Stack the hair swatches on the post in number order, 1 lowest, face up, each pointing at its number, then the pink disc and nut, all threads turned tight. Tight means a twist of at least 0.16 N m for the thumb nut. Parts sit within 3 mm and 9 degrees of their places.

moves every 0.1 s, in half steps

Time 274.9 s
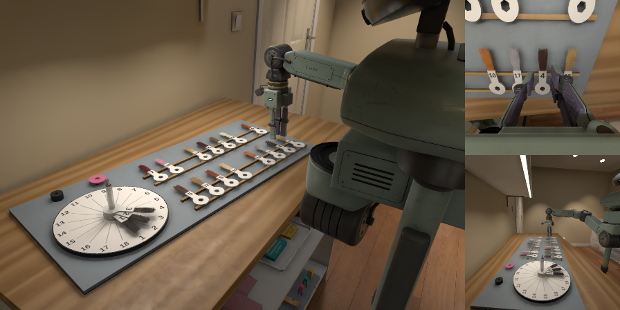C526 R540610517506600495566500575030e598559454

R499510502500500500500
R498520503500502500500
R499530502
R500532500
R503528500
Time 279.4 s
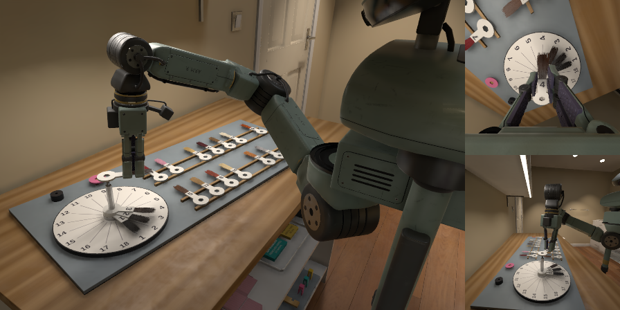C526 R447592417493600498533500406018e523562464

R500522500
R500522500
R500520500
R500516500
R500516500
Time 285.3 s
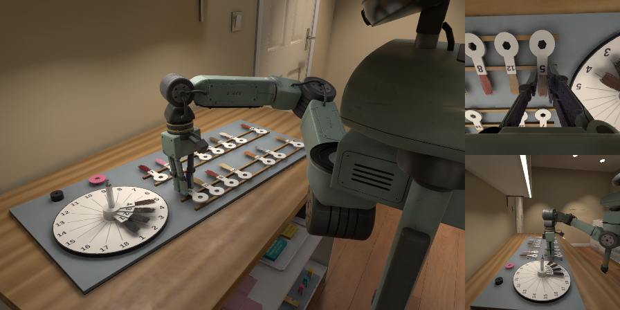C526 R473615440505600495431500428018e555566470

R467404478500566500500e476422472
R451402466500590500500e466404459
R438412459502606501500e451428466
R431442456502610501500e442458474
R429470454499612502500e436486485
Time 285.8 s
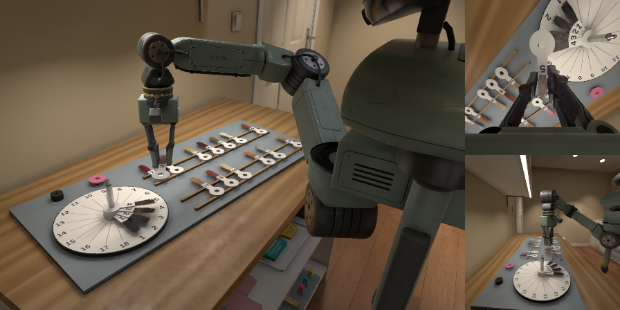C526 R461593432501600494400500492018e543547462

R435488456499612502500e428520499
R442498461500608503500e429536504
R456502472502586501500e448522499
R473500482502556501500e466516499
R487500490502530501500e480516503
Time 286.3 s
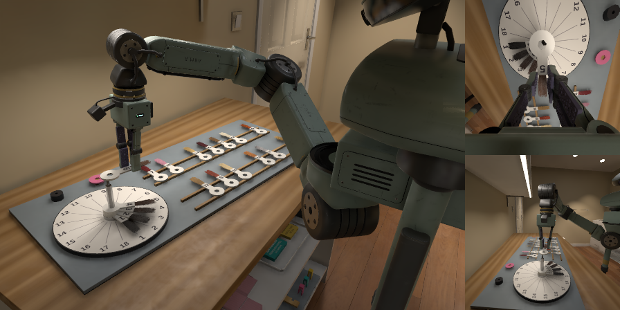C526 R445590422495600496435500576018e528552461

R495500496499510502500
hold
R502500501
hold
hold
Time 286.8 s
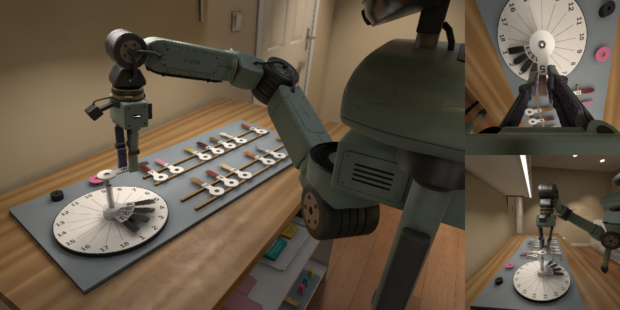C526 R445591421494600496439500579018e527553462

hold
R500508500501500498504
R500518500
R500524500
R500522500
R500518500
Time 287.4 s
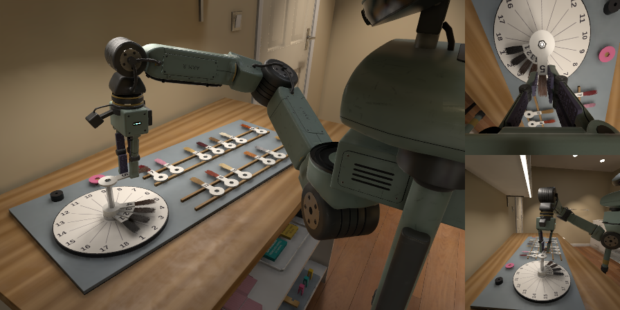C526 R445595421495600496439500579017e527555462

R500516500
R500518500
R500520500
R500530500
R500538500
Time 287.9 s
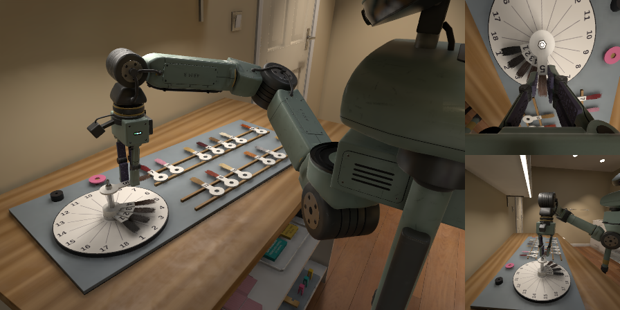C526 R445601421495600496439500579017e527558464

R500542500
R500544500
R500534500
R500518500
R500508500
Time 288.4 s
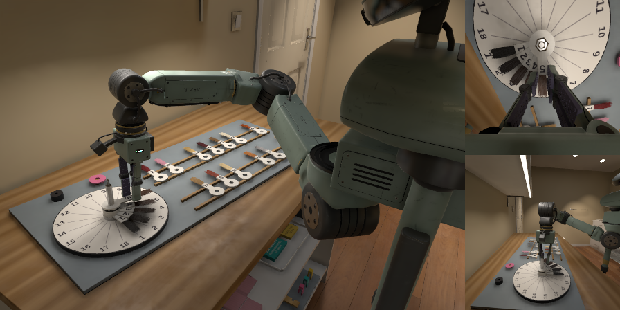C526 R445610422495600496439500579017e527562465

R500504500
R500502500
hold
hold
R500500500500500500510
R500500500500500500508
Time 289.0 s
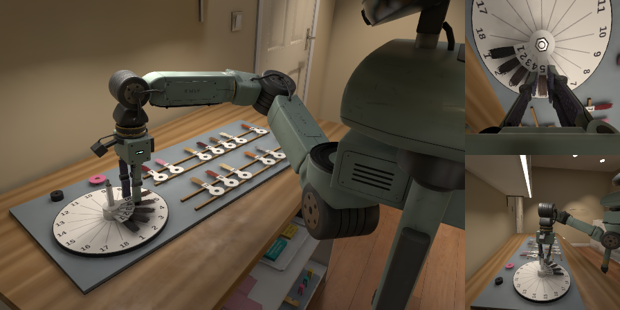C526 R445611421495600496439500579017e527562465

hold
hold
hold
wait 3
R500488503500498500505
R506476509500492500500
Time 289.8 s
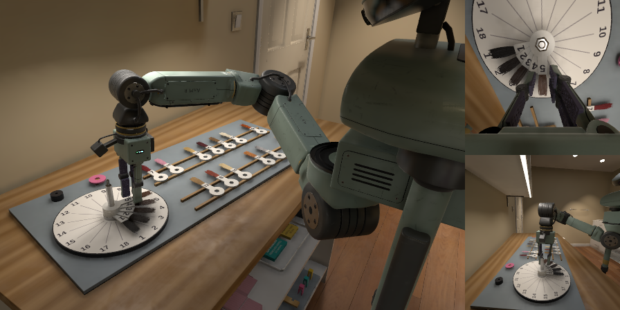C526 R445610422495600496438500579026e527562465

R516478529500478500500
R525490554500462500500
R538498583498448499500
R549500604498438499500
R555500616500432500500e576514515
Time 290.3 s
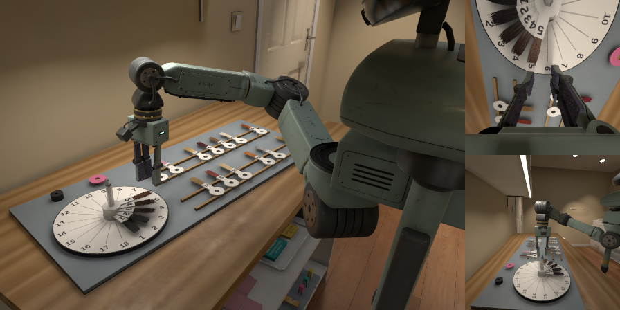C526 R453607439496600494413500550030e539568470

R557500618500432500500e572498507
R559500622501432498500e569492502
R556502619501434498500e558484496
R557502620501432498500e549486494
R556504619500432500500e537498498
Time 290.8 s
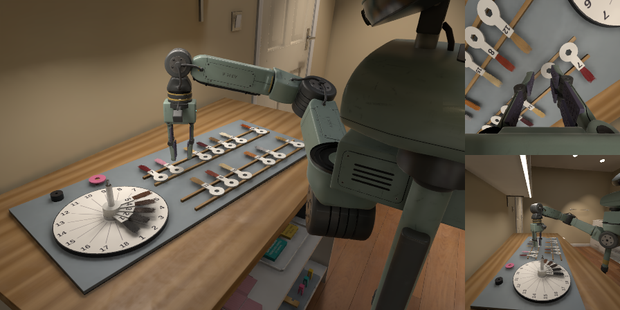C526 R469607471501600493401500489030e556566470

R556508622500432500500e531494496
R554510618501434498500e522498497
R551508608503434500500
R542508591503440500500
R531506566503454500500
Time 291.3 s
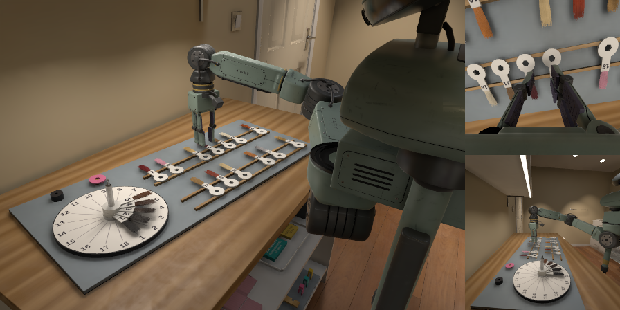C526 R483609501504600494424499435030e561568470

R517504540503470500500
R508502519501484498500
hold
hold
hold
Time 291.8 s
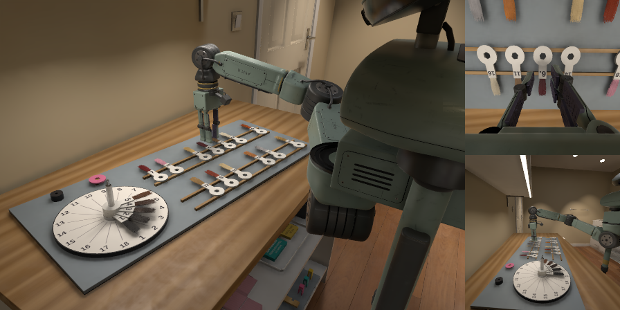C526 R485610507506600495435500424030e561568471

hold
R486510512
R474520521
R477530518
R488532509502502501500
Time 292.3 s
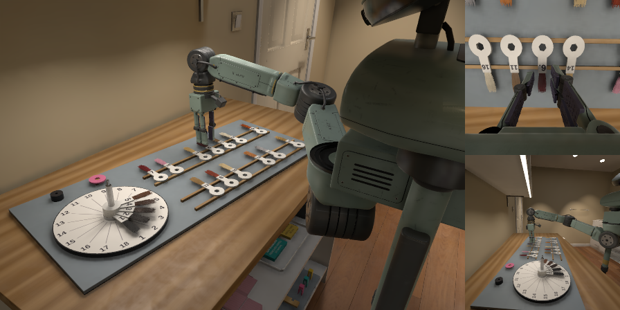C526 R481614510506600495434500425030e556570471

R498526503
R500520500
R500512500
R500506500500500500487
hold
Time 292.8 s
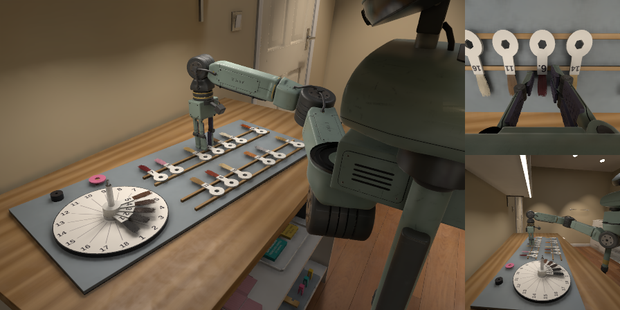C526 R481618510505600496434500425030e557573472

hold
hold
hold
hold
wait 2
R500484497
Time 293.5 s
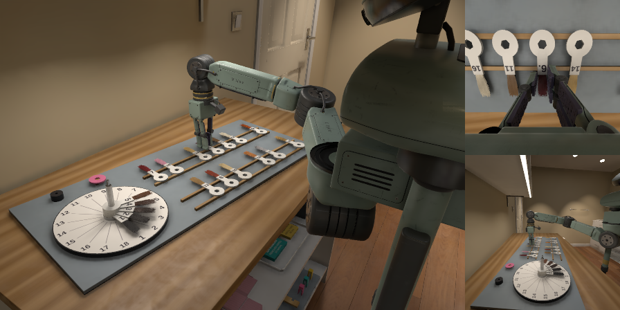C526 R481618510505600496434500425018e557573472

R496462489500504500500
R486428469500518500500
R475404446500532500500
R460398417500542500500
R449410394500550500500
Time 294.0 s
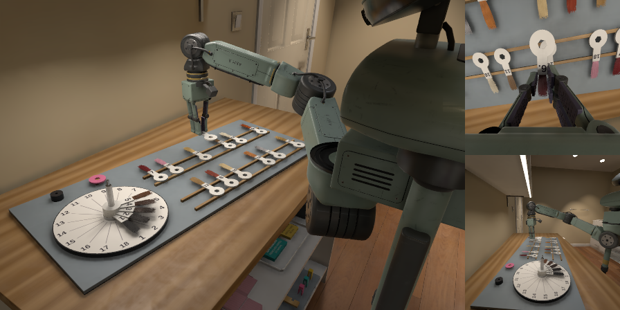C526 R476599499504600495419500441018e554562469

R446444385500552500500
R446472379500554500500
R444492381498554499500e476468485
R441498378497554500500e470466483
R441500378499554502500e462478487
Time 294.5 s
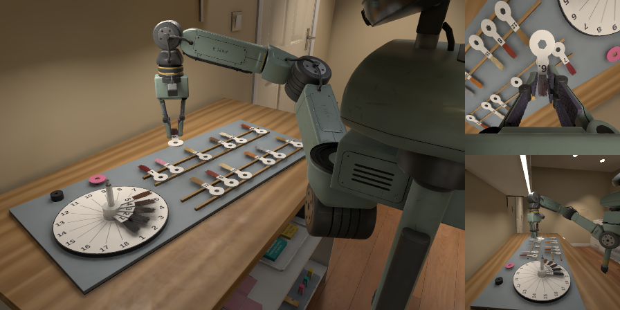C526 R461591466501600494401501487018e547552465

R444502381499552502500e452496494
R442502377499554502500e443500492
R443502380499554502500e437500490
R450500393497552500500e436506489
R457500408497548500500e441508488
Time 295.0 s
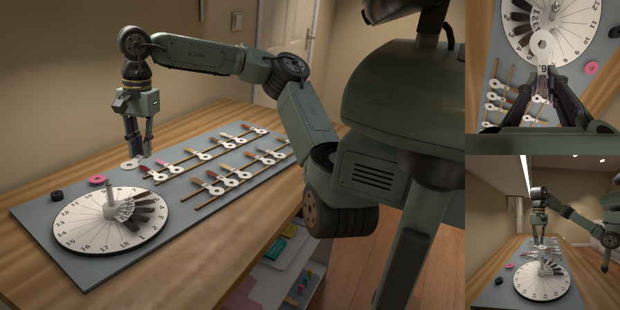C526 R446590435498600494406500535018e532551462

R468502433499538502500e456504489
R480500460499524502500e472506494
R490500483499512502500e486508499
Re496506502
hold
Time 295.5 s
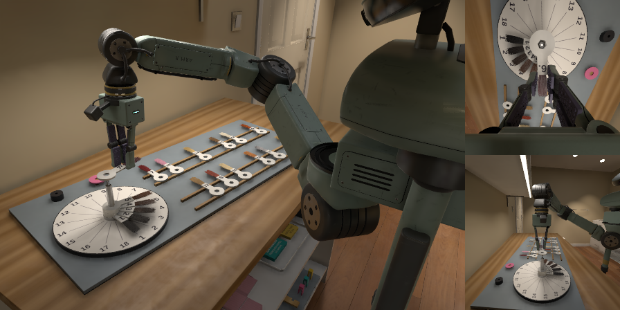C526 R441591425496600494416500554018e525552460

hold
hold
R500508500500500500493
R503518500500498500500
R503524500
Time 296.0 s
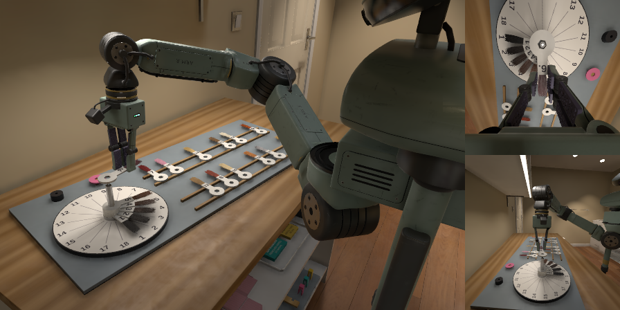C526 R441592425496600494415500553018e525553461

R500524500
R497520500
R500516500
R500516500
R500520500
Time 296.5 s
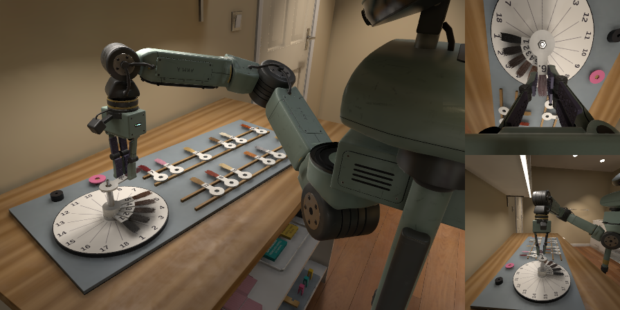C526 R441598425496600494415500553017e525555462

R500528500
R500536500
R500542500
R500540500
R500528500
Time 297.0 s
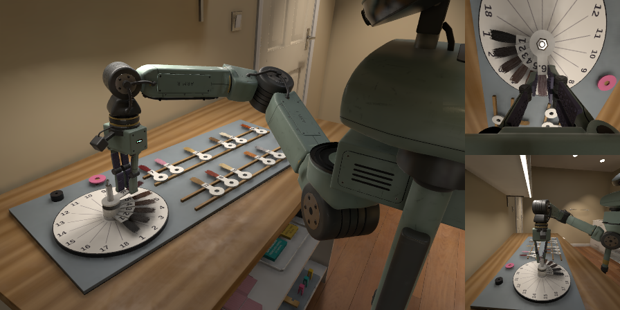C526 R441608425497600494415500553017e525559464

R500516500
R500508500
R500504500
hold
hold
R500500500500500500510
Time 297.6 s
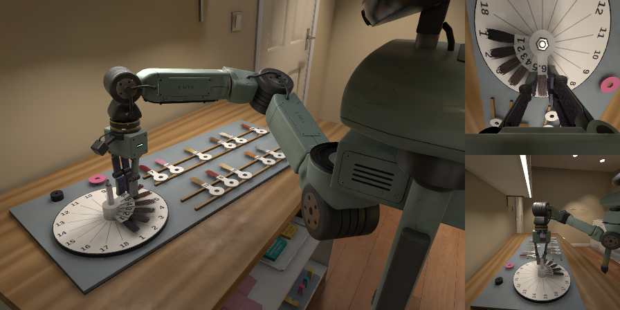C526 R441610425496600494415500553017e525561464

R500500500500500500508
hold
hold
hold
hold
R500484503500498500505
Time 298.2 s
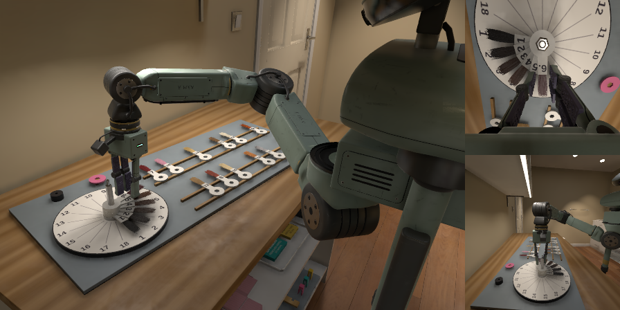C526 R441610425496600494415500553025e525561464

R501472508500490500500
R504474525500470500500
R506486545501446498500
R511496568501428498500
R512500587498414499500
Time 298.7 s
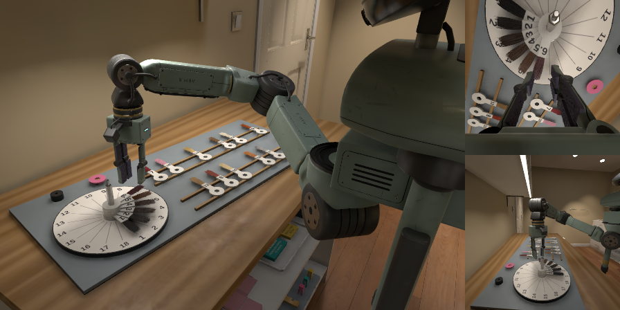C526 R443605434499600494402500518030e527563466

R514504598498408499500e519518512
R514510598500406500500e520506507
R513516590502410501500e516500505
R511522578500416500500e513498502
R508518556503436500500e509500502
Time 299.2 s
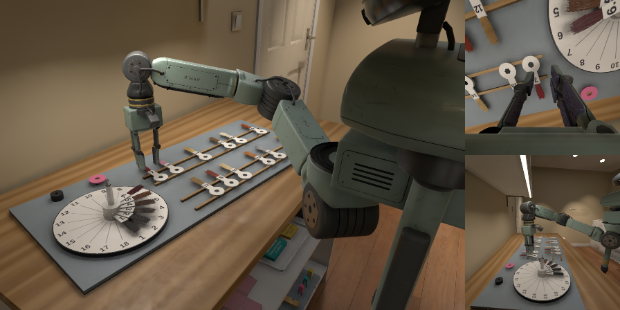C526 R446607457504600493416500446030e532566468

R506512535503458500500e504502501
R502506514502480501500
R499502504500494500500
hold
hold
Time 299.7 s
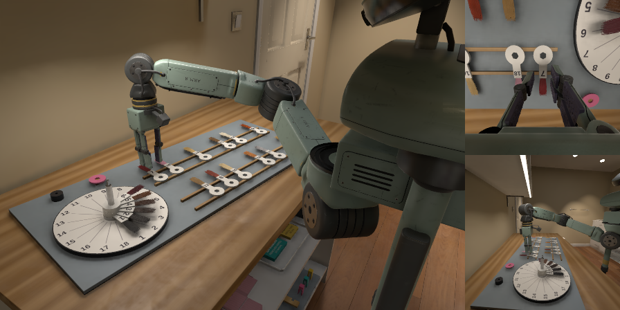C526 R447610463505600495434500425030e532567468

hold
hold
hold
R487508510
R476518519
R480530517
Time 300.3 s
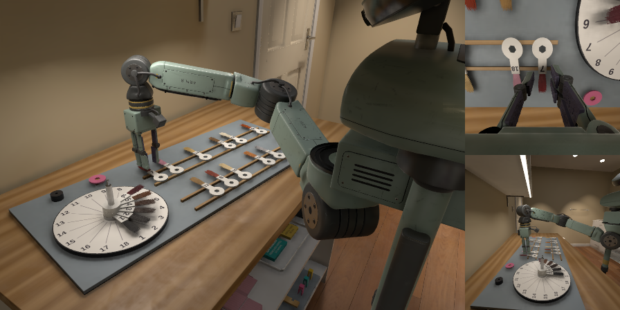C526 R444612466505600495433500425030e530568468

R488534509
R498526503
R500518500
R500512500
R500506500502500501487
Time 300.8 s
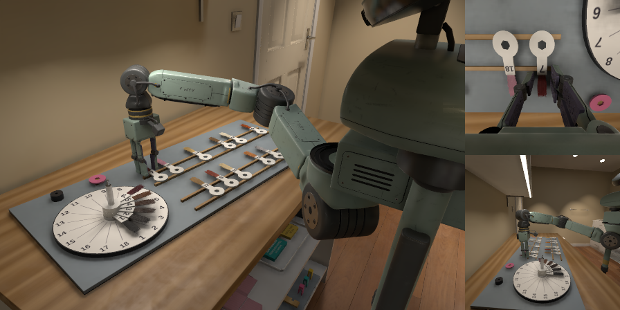C526 R443618466505600495434500425030e529571468

hold
R502502501500500500500
R500502500
hold
hold
R499484494500502500500
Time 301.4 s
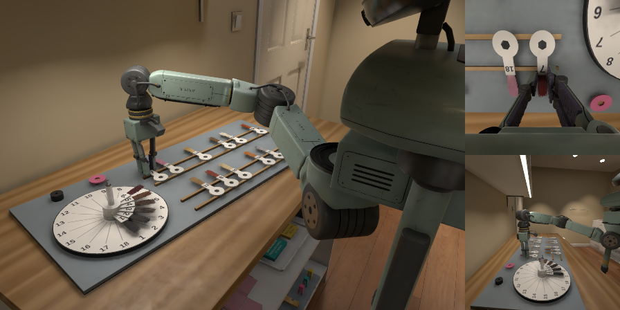C526 R443618467505600496433500425018e529571469

R498462486500510500500
R495428464500530500500
R490404437500552500500
R484400401500574500500
R479408374500586500500
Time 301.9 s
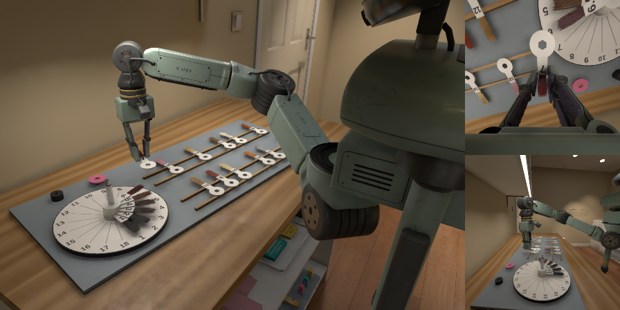C526 R441599453503600494411500455018e526559464

R480440373501588498500
R482472387500584500500e475468476
R488494423500564500500e481492488
R493500452497540500500
R497502478497520500500
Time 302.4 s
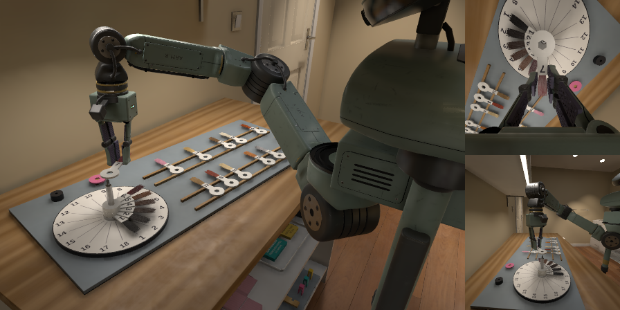C526 R437590428500600494401500515018e521551458

hold
hold
hold
hold
R500508500500498500494
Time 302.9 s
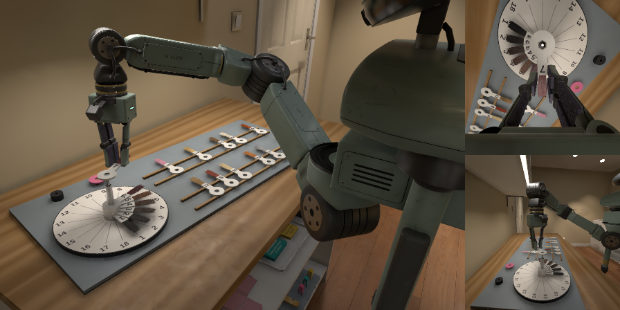C526 R437591426499600493402500520018e521550458

R500518500
R500524500500500500494
R500522500500500500500
R500520500
R500516500
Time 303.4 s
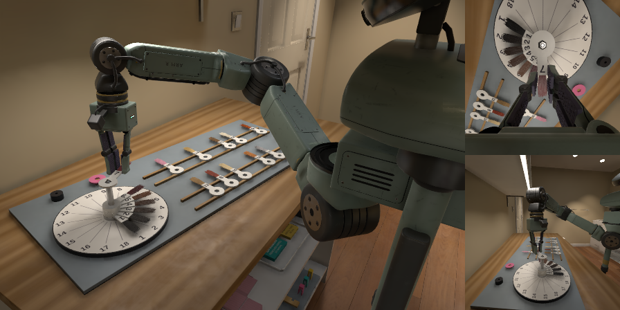C526 R437596426499600493402500520017e521553459

R500516500
R500520500
R500530500
R500538500
R500538500
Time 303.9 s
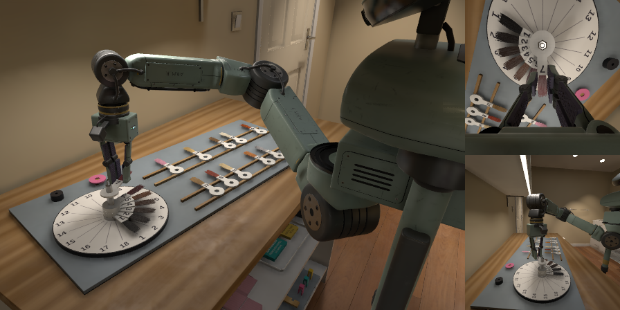C526 R437603426499600494402500520017e521556461

R500534500
R500526500
R500514500
R502506501
hold
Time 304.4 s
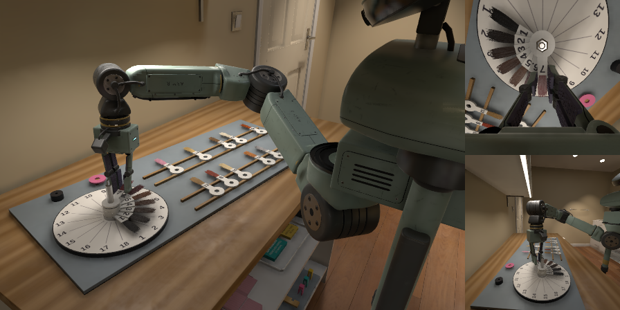C526 R437609426499600493402500520017e521558462

R500500500
hold
R500500500500500500510
R500500500500500500508
hold
hold
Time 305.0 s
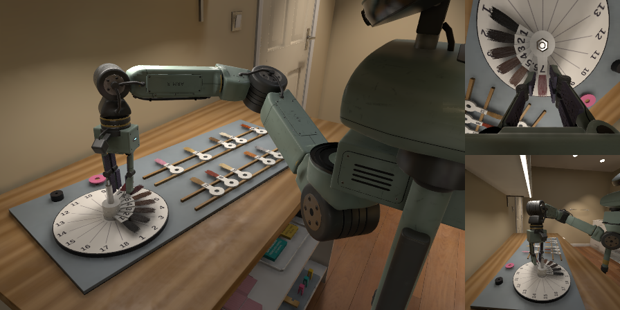C526 R437609426499600493402500520025e521559462

hold
hold
R504484501500498500505
R511472506500494500500
R531474516500482500500
R554486528500468500500
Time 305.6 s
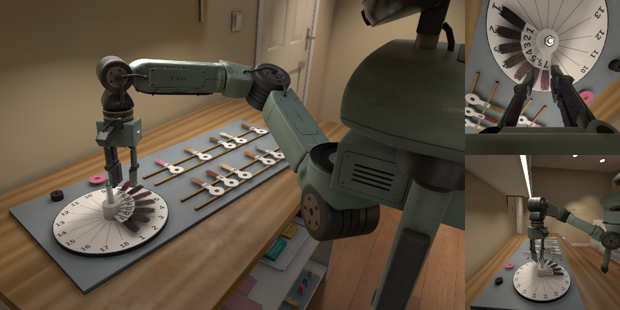C526 R440605428499600494401500513030e524557462

R582494544500456500500
R604498558500448500500
R616502565498444499500
R622506567500442497500e618528519
R624512565500442497500e625512504
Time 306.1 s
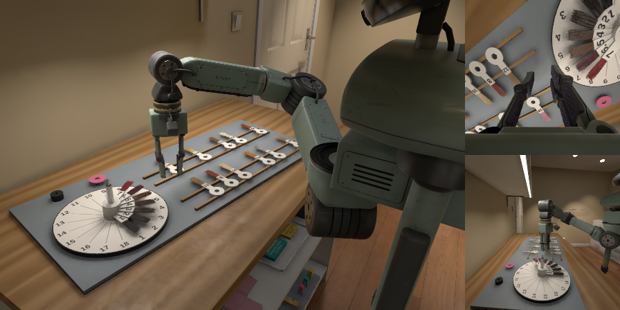C526 R467604443501600494406499467030e551564470

R620516563500444497500e626500489
R611520558500446497500e616502482
R594522551500450497500e597500478
R567518538500462497500e568492479
R539510522500476497500e538494486
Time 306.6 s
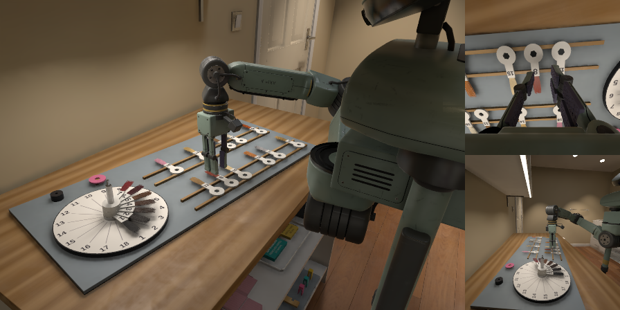C526 R494609457504600495430500428030e579565466

R518504509501488498500
R505502504500496500500
hold
hold
hold
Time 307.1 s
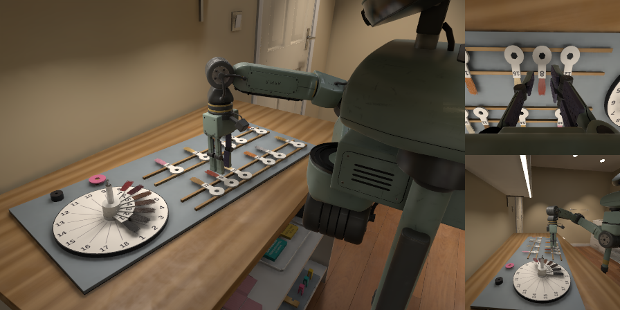C526 R496610458505600495434500425030e582565465

R489510512
R478520523
R479528522
R489532512
R496528502
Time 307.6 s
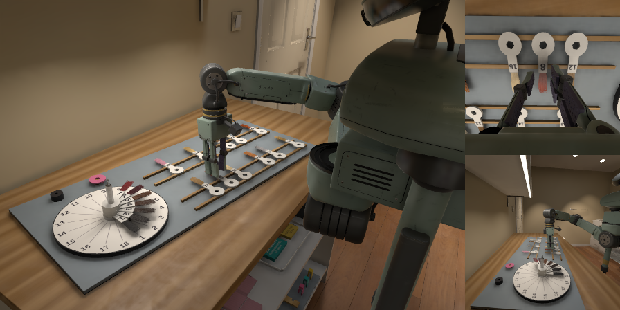C526 R492615462505600495434500425030e578568467

R498522499
R500512500
R502506501501500498487
hold
hold
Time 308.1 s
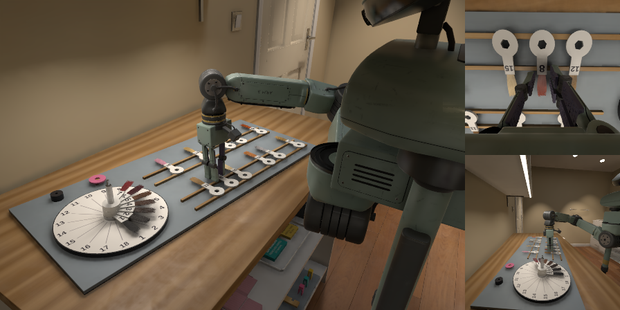C526 R492618462505600496434500425028e578569467

hold
R502502501
hold
R502502501500500500500
hold
hold
